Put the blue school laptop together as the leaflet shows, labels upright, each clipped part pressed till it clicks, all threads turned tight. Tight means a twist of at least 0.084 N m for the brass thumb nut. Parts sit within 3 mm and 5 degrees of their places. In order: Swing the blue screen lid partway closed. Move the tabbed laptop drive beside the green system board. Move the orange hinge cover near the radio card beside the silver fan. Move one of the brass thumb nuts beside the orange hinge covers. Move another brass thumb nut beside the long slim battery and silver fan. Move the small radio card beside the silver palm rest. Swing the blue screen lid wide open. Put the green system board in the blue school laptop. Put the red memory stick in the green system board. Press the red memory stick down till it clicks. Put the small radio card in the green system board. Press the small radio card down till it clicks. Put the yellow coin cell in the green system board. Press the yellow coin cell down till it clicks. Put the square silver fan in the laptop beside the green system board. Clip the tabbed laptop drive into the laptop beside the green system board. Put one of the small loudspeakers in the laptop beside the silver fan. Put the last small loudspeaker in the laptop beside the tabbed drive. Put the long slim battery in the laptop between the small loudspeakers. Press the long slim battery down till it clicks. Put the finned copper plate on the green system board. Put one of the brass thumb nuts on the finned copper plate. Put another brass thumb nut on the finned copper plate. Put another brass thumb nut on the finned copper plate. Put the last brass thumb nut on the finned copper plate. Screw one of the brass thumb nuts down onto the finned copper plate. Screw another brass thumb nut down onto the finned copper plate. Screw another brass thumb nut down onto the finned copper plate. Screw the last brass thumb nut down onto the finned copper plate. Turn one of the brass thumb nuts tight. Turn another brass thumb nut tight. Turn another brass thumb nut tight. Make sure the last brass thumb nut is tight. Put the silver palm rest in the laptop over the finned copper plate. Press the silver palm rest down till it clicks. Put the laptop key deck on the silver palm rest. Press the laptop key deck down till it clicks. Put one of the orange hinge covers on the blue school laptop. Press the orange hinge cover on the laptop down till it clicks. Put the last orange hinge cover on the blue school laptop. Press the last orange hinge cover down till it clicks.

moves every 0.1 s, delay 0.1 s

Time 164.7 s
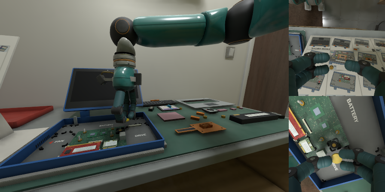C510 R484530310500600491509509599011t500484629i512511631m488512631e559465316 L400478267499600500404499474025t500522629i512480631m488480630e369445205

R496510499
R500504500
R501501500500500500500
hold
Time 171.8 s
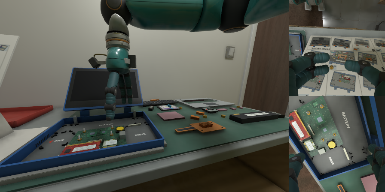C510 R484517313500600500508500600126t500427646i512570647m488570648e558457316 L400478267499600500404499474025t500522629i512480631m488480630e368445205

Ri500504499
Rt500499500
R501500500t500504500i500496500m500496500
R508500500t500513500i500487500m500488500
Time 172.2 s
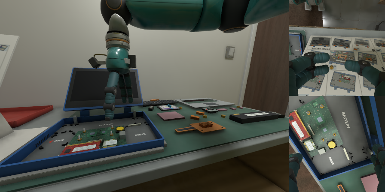C510 R484517313500600500508500600126t500426645i512573647m488573647e558457316 L400478267499600500404499474025t500522629i512480631m488480630e368445205

R517501501500499500500m500488500
R530502501500497500500t500510500i500489500m500489500e530496497
R541503501499496500500t500507500i500488500m500489500
R548503501499496500500t500505500i500488500m500489500
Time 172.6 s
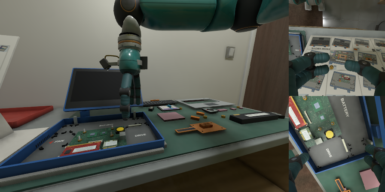C510 R496519313500600500504500600100t500440646i512557647m488557647e571457314 L400479267500600500404500474025t500522629i512480631m488480630e369445205

R550504501500495500500t500505500i500488500m500489500
R551502504500495500500t500506500i500488500m500489500
R551503507499495500500t500508500i500488500m500489500
R550503511500495500500t500509500i500488500m500488500
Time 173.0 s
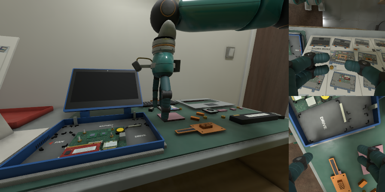C510 R515520315500600500498500600082t500446646i512544647m488545647e587458310 L400479267500600500404500474025t500522629i512480631m488480630e368445205

R549503516500495499500t500509500i500495500m500490500
R547503522500495499500t500509500i500495500m500495500e533496478
R545503526500495500500t500509500m500497500e528495479
R544503529500496500500t500509500e523497481
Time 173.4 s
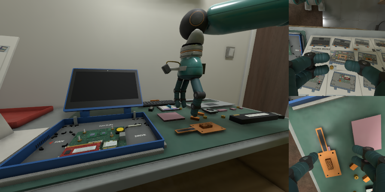C510 R539521324499600499489501599060t500459646i512535647m488535647e608456298 L400478267500600500404499474025t500522629i512480631m488480630e368445205

R543503530500496499500t500506499i500494499m500493499
R542504530500495499500t500502500i500499500m500499500
R541504531500495500500t500502500i500501500
R541503531501495500500t500501500
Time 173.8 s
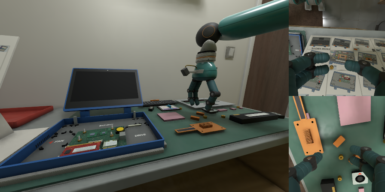C510 R555522336500600499483501599051t500464645i512532646m488532647e614456293 L400478267499600500404499474025t500522629i512480631m488480630e368445205

R542503530501495499500
R540503529501495499500
R535503526500496500500
R525506518500497500500
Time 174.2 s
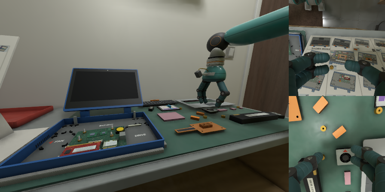C510 R572524350499600499476501597052t500465645i512534647m488534647e617457291 L400478267499600500404499474025t500522629i512480631m488480630e368445205

R514509510
R505507505
Re500498500
R500500500
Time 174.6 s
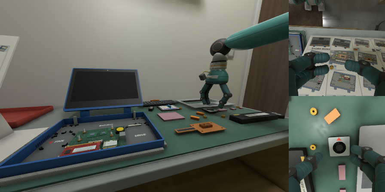C510 R577527354499600499474501597052t500465645i512534647m488534647e616459291 L400478267499600500404499474025t500522629i512480631m488480630e368445205

hold
hold
hold
R497504500501500499500
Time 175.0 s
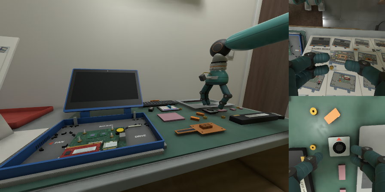C510 R577527354499600499474501597052t500465645i512534647m488534647e616459291 L400479267499600500404499474025t500522629i512480631m488480630e368445205

R495509500
R495512499
R497512500
R499510500
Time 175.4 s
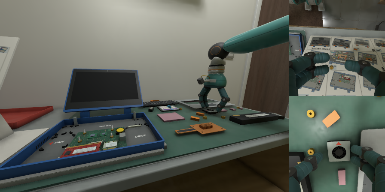C510 R575532354500600500474500597052t500465645i512534647m488534647e616460292 L400479267499600500404499474025t500522629i512480631m488480630e368445205

R500508500
R500505500500499500500
hold
hold
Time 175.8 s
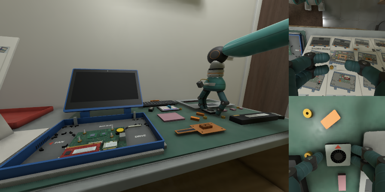C510 R575534354500600500473500596052t500465645i512534647m488534647e616461293 L400479267499600500404499474025t500522629i512480631m488480630e368445205

hold
Rt500505500i500495500m500495500
hold
Rt500505500i500495500m500495500
Rt500505500i500495500m500494500
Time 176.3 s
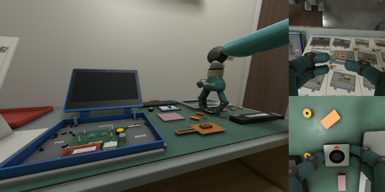C510 R575534354500600500473500596043t500469646i512530647m488529647e616461293 L400479267499600500404499474025t500522629i512480631m488480630e368445205

Rt500501500i500499500m500498500
Rt500504499i500497499m500496499
Rt500508498i500495499m500494498
Rt500510498i500494499m500493498
Rt500510498i500493499
hold
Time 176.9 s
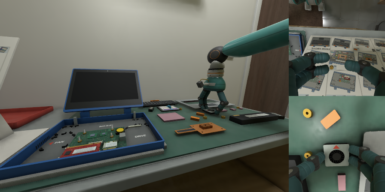C510 R575534354500600500473500596042t500470645i512529647m488529647e616461293 L400479267499600500404499474025t500522629i512480631m488480630e368445205

Rm500493499
hold
hold
R499491500
R497481499
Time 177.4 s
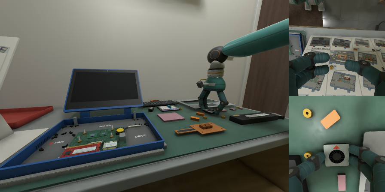C510 R575534354500600500473500596042t500470645i512529647m488529647e616461292 L400479267499600500404499474025t500522629i512480631m488480630e368445205

R486477494
R473480489
R460488484e492495508
R452496481e487497512
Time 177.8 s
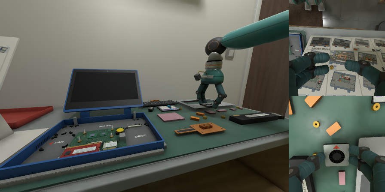C510 R567524350500600500473500596042t500470645i512529647m488529647e614458294 L400479267499600500404499474025t500522629i512480631m488480630e368445205

R449500480e485501514
R449500480e480502517
R449500479e479502517
R449499479
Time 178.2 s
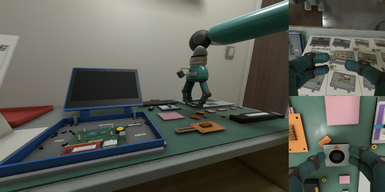C510 R545523341501600500473500596042t500470645i512529647m488529647e605458301 L400478267499600500404499474025t500522629i512480631m488480630e368445205

R449501479
R449500480
R449500479
R449500479e462501517
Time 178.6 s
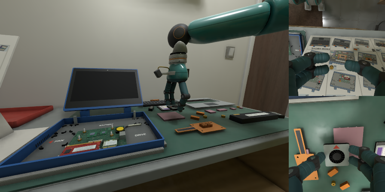C510 R523523332501600500473500596042t500470645i512529647m488529647e591460309 L400478267499600500404499474025t500522629i512480631m488480630e368445205

R449500479e460500515
R449500479e458501513
R449500479e455502511
R449501479e455502508
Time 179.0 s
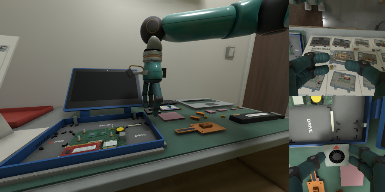C510 R501524322501600500473500596042t500470645i512529647m488529647e572461315 L400478267499600500404499474025t500522629i512480631m488480630e368445205

R449500479
R450500479500501501500
R450500479
R450500479
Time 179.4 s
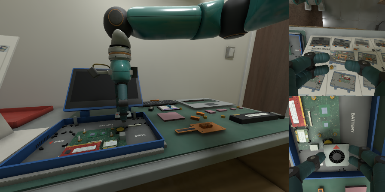C510 R479524312501600500474500597042t500470645i512529647m488529647e550462316 L400478267499600500404499474025t500522629i512480631m488480630e368445205

R449500479e449499491
R450500479
R454502480
R460506483
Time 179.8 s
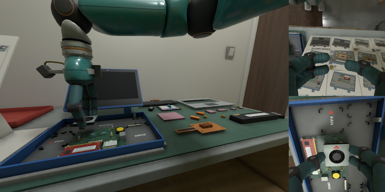C510 R457524303501600500474501597042t500470645i512529647m488529647e528463310 L400478267499600500404499474025t500522629i512480631m488480630e368445205

R474511490
R489515496
R497511499
hold
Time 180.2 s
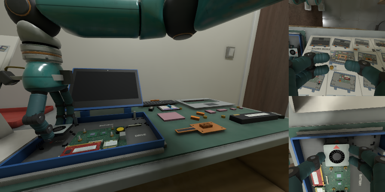C510 R448528299501600500474500597042t500470645i512529647m488529647e522465307 L400478267499600500404499474025t500522629i512480631m488480630e369445205

hold
hold
R501501500501499500500
R501503501501498500500
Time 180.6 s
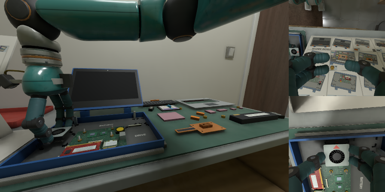C510 R448529299500600500474500596042t500470645i512529647m488529647e522466307 L400478267499600500404499474025t500522629i512480631m488480630e368445205

R501505501
R500505501500499500500
R500504500
R500504500
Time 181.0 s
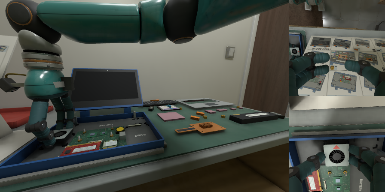C510 R448531299500600501472499596042t500470645i512529647m488529647e522467307 L400478267499600500404499474025t500522629i512480631m488480630e368445205

R500505500
R500505500
R500503500
hold
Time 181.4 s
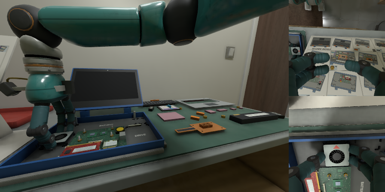C510 R448533299500600501472499596042t500470645i512529647m488529647e522468307 L400478267499600500404499474025t500522629i512480631m488480630e368445205

hold
Rt500505499i500496499m500496499
Rt500499500i500499500m500499500
Rt500498500i500502500m500502500
Rt500497500i500503500m500503500
Rt500497500i500504500m500504500
Rt500498500
Ri500504500m500503500
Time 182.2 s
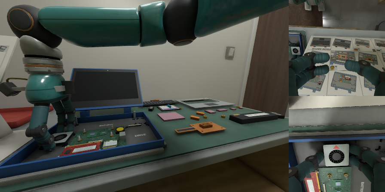C510 R448533299500600501472499596046t500467645i512530647m488531647e522468307 L400478267499600500404499474025t500522629i512480631m488480630e368445205

Ri500504500m500503500
Ri500505500m500504500
hold
R500497501i500505501
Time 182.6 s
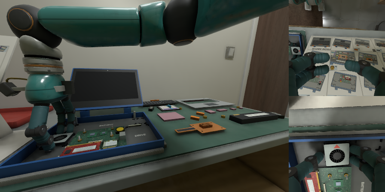C510 R448533299500600501472499596049t500466645i512532646m488532646e522468307 L400478267499600500404499474025t500522629i512480631m488480630e368445205

R500491501i500505501m500504501
R500486500i500503501m500502501e500489500
R500485499i500499500m500499500
R500489500i500497500
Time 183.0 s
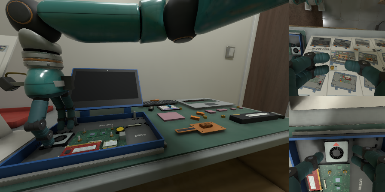C510 R448529299500600501472499596053t500466645i512536647m488535647e522464307 L400478267499600500404499474025t500522629i512480631m488480630e368445205

hold
hold
Rm500499500
hold
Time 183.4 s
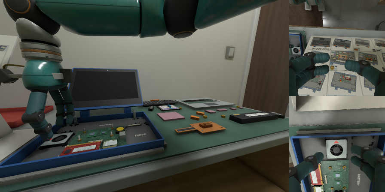C510 R448527299500600501472499596051t500466645i512533647m488534647e522464307 L400478267499600500404499474025t500522629i512480631m488480630e368445205

R500496500
R500488500
R499483500
R499483500
R500488500
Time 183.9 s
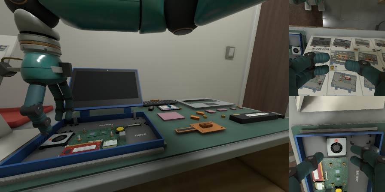C510 R448521299500600501472499596050t500466645i512533647m488533647e522461307 L400478267499600500404499474025t500522629i512480631m488480630e368445205

R500495500
R500499499
hold
hold
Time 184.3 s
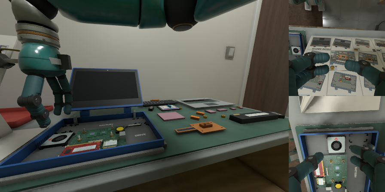C510 R448519299500600501472499596050t500466645i512533647m488533647e522460307 L400478267499600500404499474025t500522629i512480631m488480630e368445205

Rt500498501i500502500m500502500
Rt500488503i500511502m500512502
Rt500473503i500526502m500525502
Rt500468501i500530501m500535500
Rt500473498i500529498m500525499
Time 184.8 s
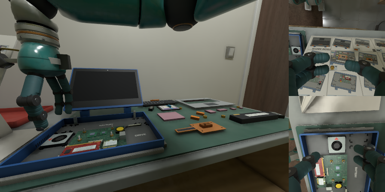C510 R448519299500600501472499596086t500448649i512550650m488550649e522460307 L400478267499600500404499474025t500522629i512480631m488480630e368445205

Ri500518497m500517497
Rt500491497
Rt500495498
Rt500498498
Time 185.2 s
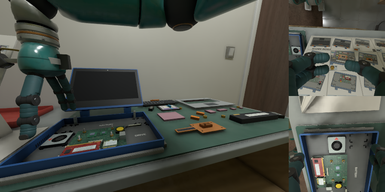C510 R448519299500600501472499596126t500426646i512573647m488572647e522460307 L400478267499600500404499474025t500522629i512480631m488480630e368445205

R505500500500497500500t500508500i500492500m500492500
R514500501500491500500t500512500i500489500m500488500
R527501502500483500500t500512500i500489500m500489500
R541501502499475499500t500509499i500490499m500490499e538499514
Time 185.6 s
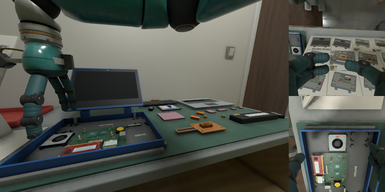C510 R452519299500600501462499593112t500435646i512564647m488563647e528460310 L400478267500600500404499474025t500522629i512480631m488480630e368445205

R549501505499469499500t500507499i500490499m500489499e546497514
R553502510499465499500t500505500i500490500m500489500
R553503515499464499500t500506500i500489500m500488499
R551502520499464500500t500507500i500488496m500488494
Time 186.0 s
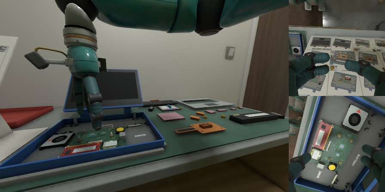C510 R474520303500600500424500564091t500443645i512552647m488551647e550461315 L400478267500600500404500474025t500522629i512480631m488480630e368445205

R550502525500465500500t500508500i500489493m500488490
R548502529500465499500t500508500i500487486m500487486
R547502530500466499500t500509497i500488488m500488490
R546502531499468499500t500509493i500489491m500489494e543498492
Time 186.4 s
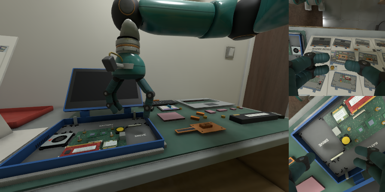C510 R492521313500600500403500523069t500451645i512538639m488536637e567462316 L400478267500600500404500474025t500522629i512480631m488480630e368445205

R547501531500472499500t500509490i500490497m500490498
R547501531500478499500t500512487i500491499m500494499
R547502531500485500500t500511490i500494499m500494499
R546502531500491500500t500508495i500495500m500496500
